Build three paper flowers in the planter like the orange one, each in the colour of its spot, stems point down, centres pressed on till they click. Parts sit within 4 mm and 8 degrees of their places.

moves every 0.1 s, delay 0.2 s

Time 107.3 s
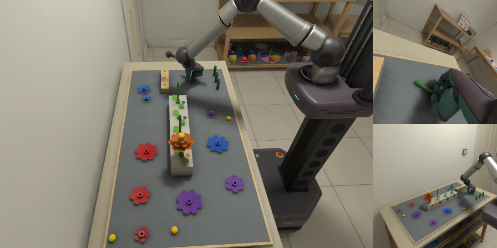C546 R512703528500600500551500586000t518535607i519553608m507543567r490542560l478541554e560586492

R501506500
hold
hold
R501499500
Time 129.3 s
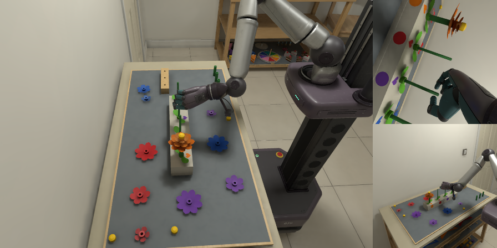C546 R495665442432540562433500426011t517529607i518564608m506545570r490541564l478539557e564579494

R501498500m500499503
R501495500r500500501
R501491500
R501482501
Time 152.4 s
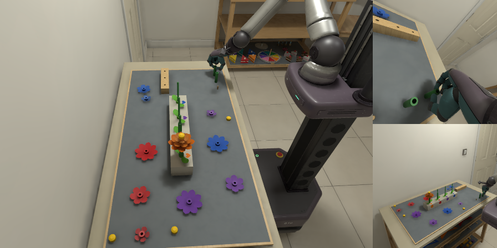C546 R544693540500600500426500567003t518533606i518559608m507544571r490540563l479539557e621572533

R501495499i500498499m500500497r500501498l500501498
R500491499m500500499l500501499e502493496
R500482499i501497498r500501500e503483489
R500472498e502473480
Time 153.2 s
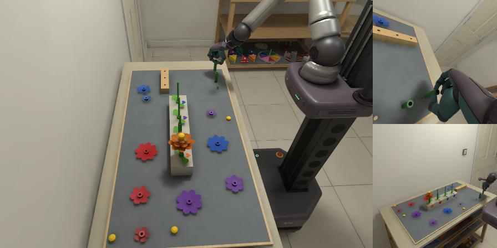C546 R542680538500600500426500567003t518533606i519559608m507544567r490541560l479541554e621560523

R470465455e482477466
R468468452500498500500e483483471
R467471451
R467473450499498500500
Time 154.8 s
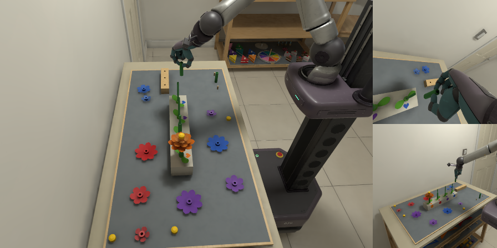C546 R498647473501600500421500561003t518533606i519559608m507544567r490541560l479541554e591553497

R496498494
R498499496
R499499498
hold
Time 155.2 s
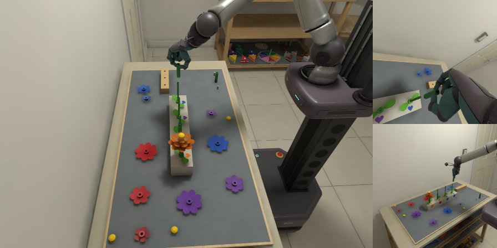C546 R496646469501600500420500560003t518533606i519559608m507544567r490541560l479541554e588554495

hold
hold
R501500500
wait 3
R501499501
hold
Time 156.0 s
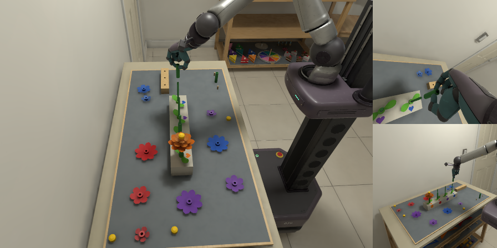C546 R495646469501600500420500560003t518533606i519559608m507544567r490541560l479541554e587554495

R502499502
hold
hold
hold
R501503498501500501500
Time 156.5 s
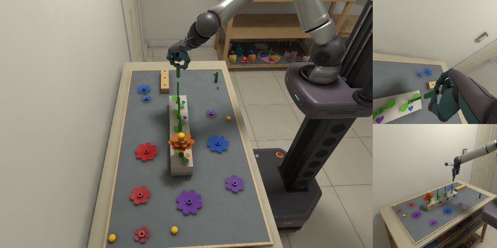C546 R496646470501600500420500560003t518533606i519559608m507544567r490541560l479541554e588554495

R501506496502500501500
R501509494502500501500
R501508494502500501500
R501507496502500501500
R501505498
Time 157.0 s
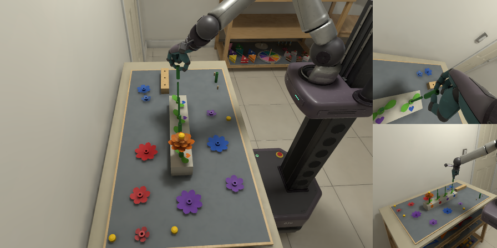C546 R495648468500600502420498560003t518533606i519559608m507544567r490541560l479541554e586555494

hold
hold
hold
hold
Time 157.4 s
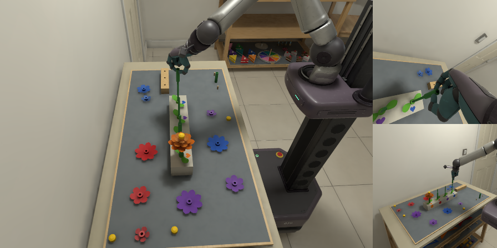C546 R495650467499600504420497560003t518533606i519559608m507544567r490541560l479541554e585555493

R502501500
R502503501
R502505501
R501506501
R501506500
R501506500
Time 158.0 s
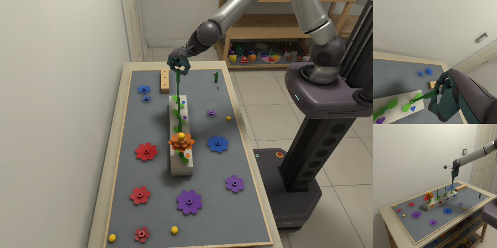C546 R496651467499600504420497560003t518533606i519559608m507544567r490541560l479541554e584556493

R501505500
hold
hold
hold
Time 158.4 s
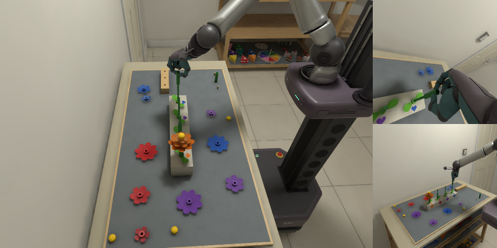C546 R496654467499600504420497560003t518533606i519559608m507544567r490541560l479541554e583557493

R501505501
R501511501
R501523501
R501532500
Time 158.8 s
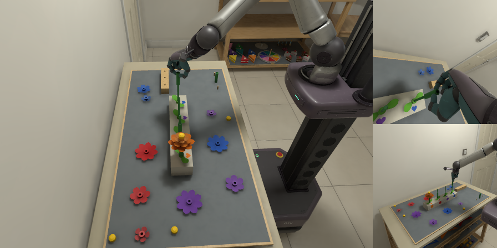C546 R496656468499600504420497560003t518533606i519559608m507544567r490541560l479541554e582557493

R501539500
R501540499
R502534500e482520502
R501526500
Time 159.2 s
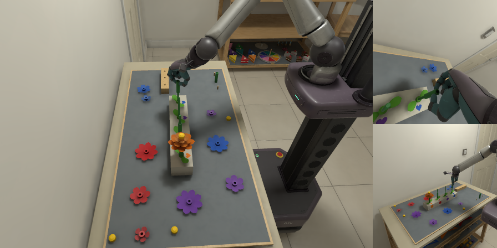C546 R495669468499600504420497560003t518533606i519559608m507544567r490541560l479541554e576563493

R501517501
R501510500
hold
hold
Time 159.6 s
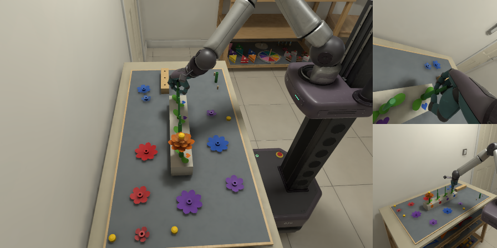C546 R495676468499600504420497560003t518533606i519559608m507544567r490541560l479541554e572568494

hold
Ri500498499
Rt500501500i500499500
Rt500499500i500501500
Rt500496500i500503500
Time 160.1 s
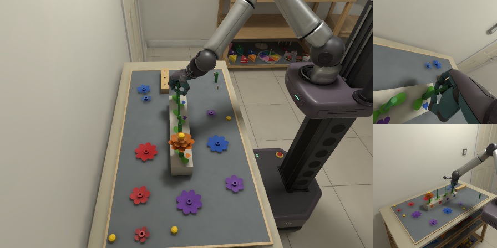C546 R496677467499600504420497560003t518533606i518559608m507544567r490541560l479541554e572568494

Rt500496500i500504499
Ri500503500
Ri499503500m500500503r500500502l500500502
Rm500500505
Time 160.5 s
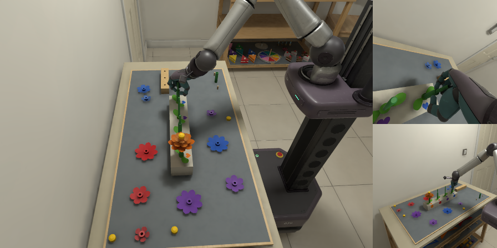C546 R496677467499600504420497560009t518529607i518563607m507544567r490541560l479541554e572568494

Rt500501500m500500505
R501499501m500500504r500500502l500500502
R501498501
R501495501r500500502l500500502
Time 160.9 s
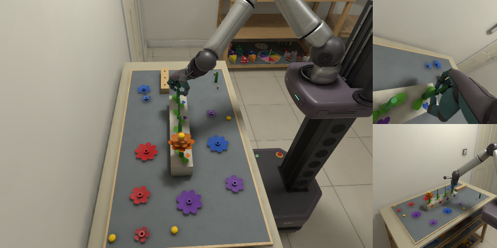C546 R496677467499600504420497560010t518529607i518564608m507543573r490541562l478541556e572568494

R501491500r500500502
R501482500l500499501
R501472500
R501462500r500499501
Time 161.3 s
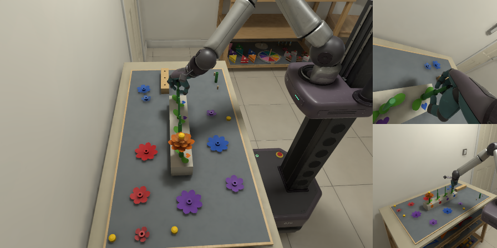C546 R496674468499600504420497560009t518530607i518565608m507543574r490541565l478540558e573566494

R502458501l501499501
R505460505
R510467511
R520477522
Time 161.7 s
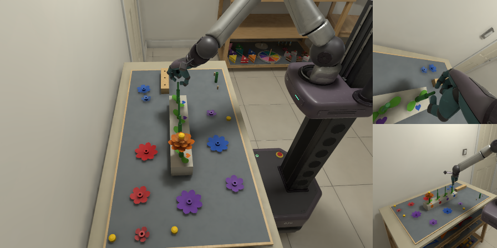C546 R496662468499600504420497560009t518530607i518565608m507543574r490540566l479539559e579561493

R529487533
R536497542499500500500e538483515
R540504546e539486515
R541510548
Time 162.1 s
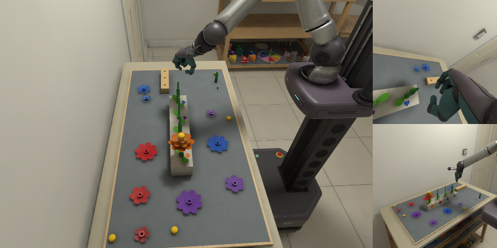C546 R503654476499600504420497560009t518530607i518565608m507543574r490540566l479539560e589553495

R541514547499499500500
R540518546
R540520546499500499500
R540523545
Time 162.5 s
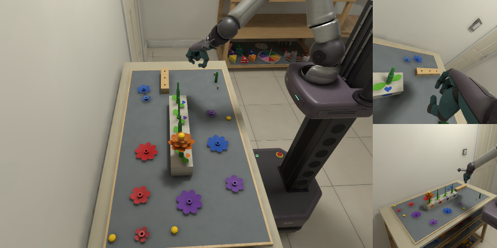C546 R517658493499600502420497560009t518530607i518565608m507543574r490540566l479539560e603548500

R539525545e520504519
R538528543499500500500e519510527
R536530541e519516533
R532532536499500500500e517521535
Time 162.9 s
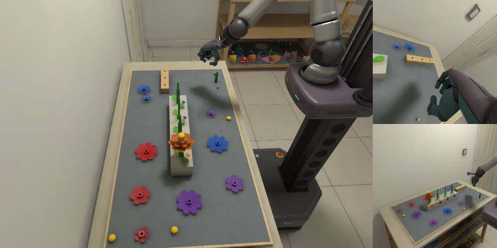C546 R533668512499600501420499560009t518530607i518565608m507543574r490540566l479539560e613549507

R527532530e515525536
R519530521e510525533
R513526514500500500500e506524528
R507518507e503518519
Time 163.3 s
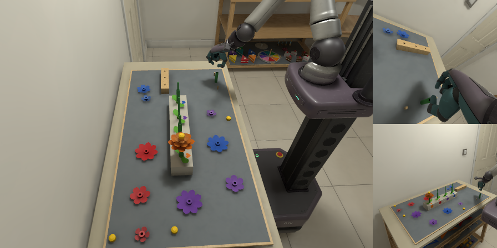C546 R542678523499600500420499560009t518530607i518565608m507543574r490540566l479539560e618554516

R503510503
R501504501
R501502500
hold
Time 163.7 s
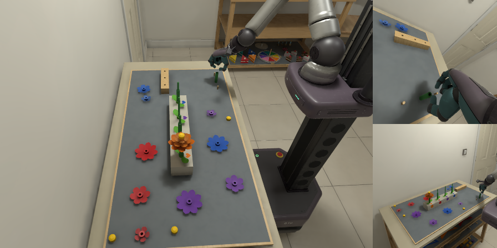C546 R545685525500600500420500560009t518530607i518565608m507543574r490540566l479539560e619562525

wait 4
R500499499
hold
hold
hold
R500503499
R500508499
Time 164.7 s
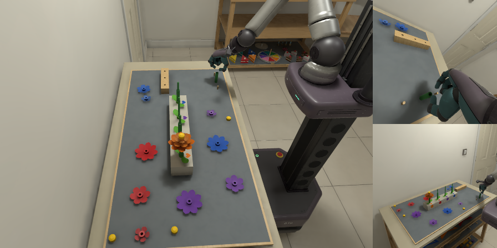C546 R545685525500600500420499560009t518530607i518565608m507543574r490540566l479539560e619562525

R500512498
R501515498
R501514499
R501513499
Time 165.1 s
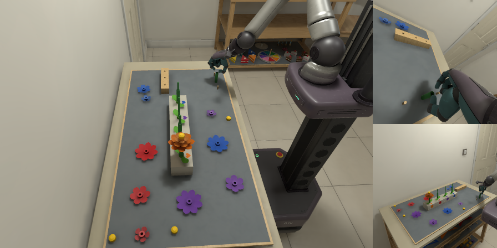C546 R545689525500600500420499560009t518530607i518565608m507543574r490540566l479539560e618566528

R500509500500501500500
R500506499
hold
R501501499
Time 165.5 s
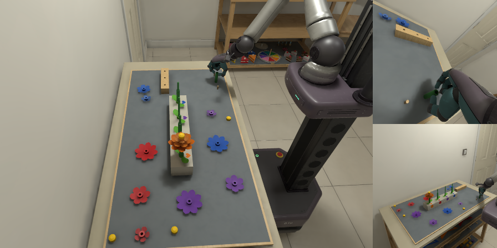C546 R544693525500600500420500560009t518530607i518565608m507543574r490540566l479539560e617570531

hold
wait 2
Rt500505500i501495500
hold
Ri501495500
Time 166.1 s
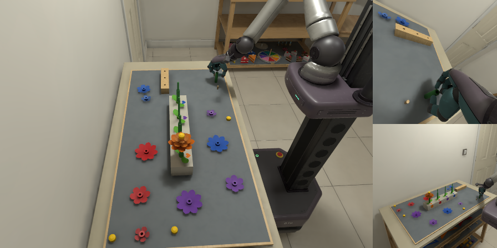C546 R545693525500600500420500560008t518531607i518564608m507543574r490540566l479539560e617570531

Rt499501500i500495500
Rt500499499i500498499
Rt500502498i500497498m500500497r500500497l500500498
Rt501503497l501500497
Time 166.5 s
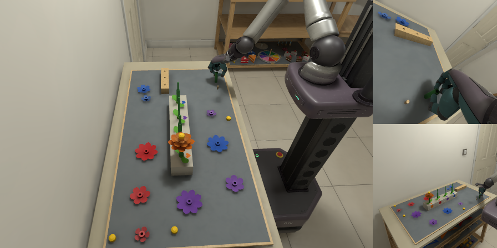C546 R545693525500600500420500560004t517533607i518559608m507543574r490540566l479539560e617570531

Rt501505498i501496498m500500497r500500497
Rm500500497r500500497l501501497
R501498499t500504499m500500497r500500497
R501497499i501495498m500500497r500500497l500500498
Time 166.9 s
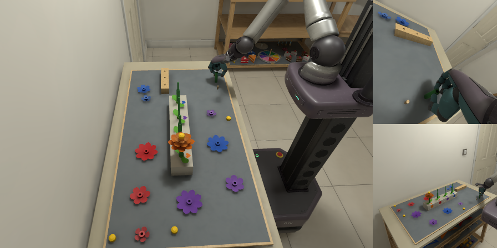C546 R545693525500600500420500560003t518534606i518559607m507543570r491540562l479539556e617570531

R501495499m500500497r500500497l500500498e503496498
R501492499m500500497l500500498e503493495
R500483500e504483488
R499472498m500500497r499501498l500501498e505471478
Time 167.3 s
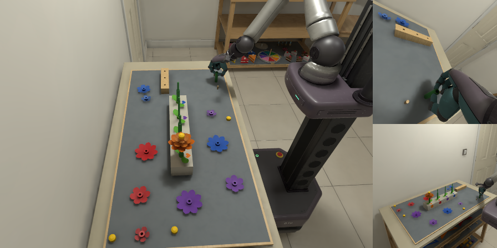C546 R545692525500600500420500560003t518534606i519559608m507544567r491540559l479540554e617570530

R496461493500499500500e503461466
R492454485500498499500e501455455
R486453474500497499500m500501499r500501499l500501499e495456449
R480457465500497500500e492462447
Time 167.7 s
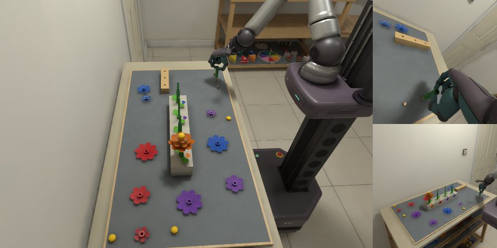C546 R544682524500600500420500560002t518534606i519559608m507544564r490541557l479541552e618561523

R475462457500496500500e489471452
R472467453499496500500r500502499e489480460
R471471451499495500500e489486470
R471475449499495500500e489492479
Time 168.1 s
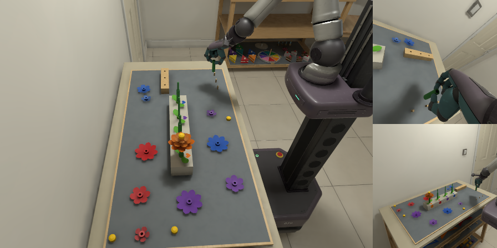C546 R535665509500600500417500556003t518534606i519559608m507545563r490542556l478542551e615545502

R470477449500495500500e487497486
R470479448500495500500
R469481448500495500500
R470482447499495500500
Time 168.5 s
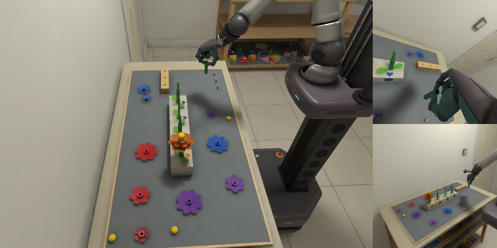C546 R524656490500600500414500551003t518534606i519559608m507545563r490543556l478542551e610543495

R469484447499495500500
R469485446500495500500
R469486447500495500500
R470487447500495501500
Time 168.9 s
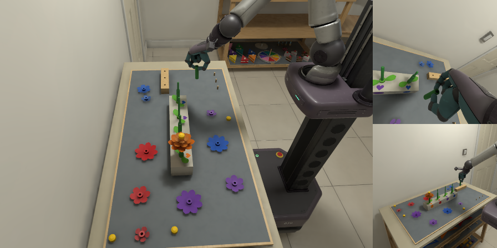C546 R513651473501600500411501546003t518534606i519559608m507545563r490543556l478542551e604545493

R472489451500495501500
R475491456500496501500
R480494466499497500500
R486496476499498500500
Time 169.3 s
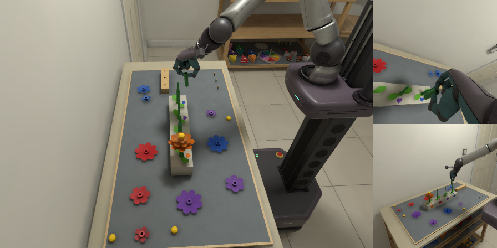C546 R501647453500600500408500540003t518534606i519559608m507545563r490543556l478542551e590550489

R491498484500498500500
R495498489
R497499493500499501500
R498499496
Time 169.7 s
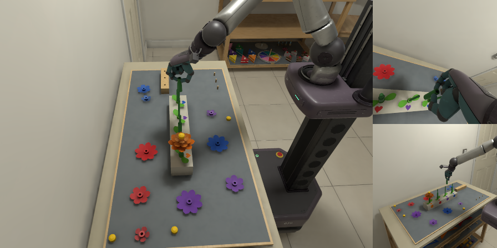C546 R497646445501600500407501537003t518534606i519559608m507545563r490543556l478542551e585553487

hold
R500500500
hold
hold
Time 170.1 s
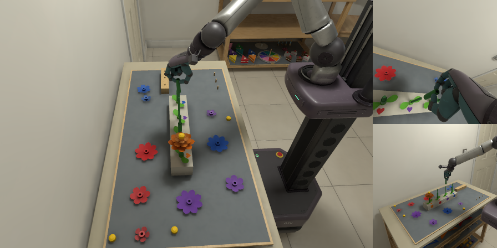C546 R496646444500600500407500537003t518534606i519559608m507545563r490543556l478542551e584553486

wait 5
R502499501
hold
hold
hold
R502503499501500501500
R503506498501500503500
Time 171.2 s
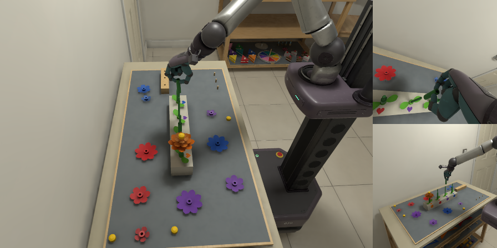C546 R496646444500600500407500537003t518534606i519559608m507545563r490543556l478542551e584553487

R504509496502500504500
R503508496502500505500
R503507497
R502504499501500502500
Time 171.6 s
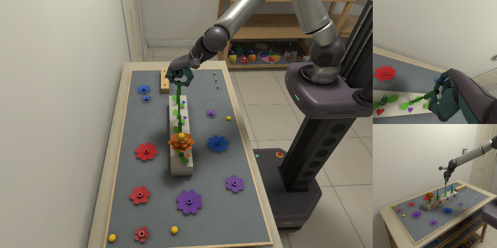C546 R497648443497600501407496537003t518534606i519559608m507545563r490543556l478542551e584553485

R501502501
hold
hold
hold
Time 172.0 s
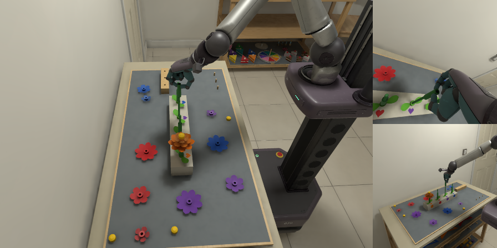C546 R497650443494600503407494537003t518534606i519559608m507545563r490543556l478542551e583553484

hold
R501501500
R501503499
R501505499
R501505500
R501506501
R501506501
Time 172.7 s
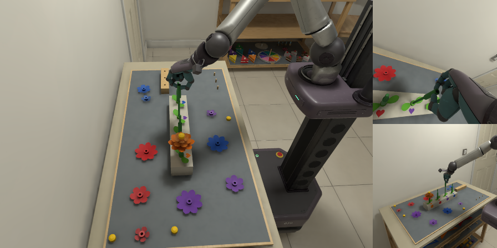C546 R497651442494600503407494537003t518534606i519559608m507545563r490543556l478542551e582554483

R502506501
hold
hold
hold
